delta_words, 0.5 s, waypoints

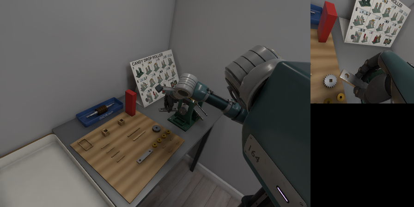R 120 517 657, -1 100 0, -16 0 99, 15, tips 15 31 124, 23 60 126, 7 61 125, -10 42 56, -22 41 51. Base. Camera 703, 6 60 80, 99 -11 0

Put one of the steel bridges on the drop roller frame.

R right 120 up 34 away 123 cw 31 close 15t502521493i498488496m499490496r500500500l500500500 B500500500
